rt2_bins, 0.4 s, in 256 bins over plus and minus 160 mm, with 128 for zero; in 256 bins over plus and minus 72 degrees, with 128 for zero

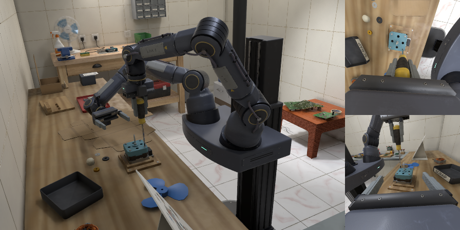R 468 -208 131, -26 96 -7, 97 26 0, 110. L 408 -28 229, 0 0 -100, -100 -6 0, 29. Base. Camera 727 977 640, -38 -84 -38, -90 43 -5

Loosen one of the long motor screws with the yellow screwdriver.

0 128 128 128 128 128 128 0 129 130 128 128 128 220 254 128 128 128
